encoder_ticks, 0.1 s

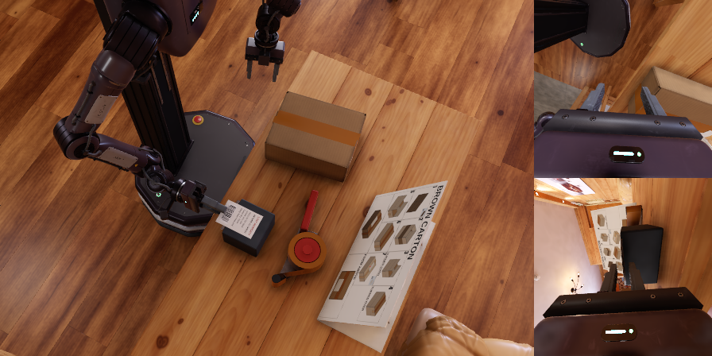R joints -30 39 -43 78 71 25 -34, 320 -354 75, 100 -8 0, 0 0 -100, 21. L joints 67 46 -100 130 -63 -27 93, 270 68 154, 0 -25 -97, 95 29 -7, 66. Torso joints 844. Base. Camera 665 -877 1624, -16 39 -91, 93 38 0
1703,2487,1563,2937,2857,2327,1664,21,2806,2567,913,3528,1326,1742,3104,66,844,0,0,2048

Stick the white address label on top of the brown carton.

1706,2487,1563,2935,2854,2326,1663,21,2806,2567,913,3528,1326,1742,3104,66,844,0,0,2048
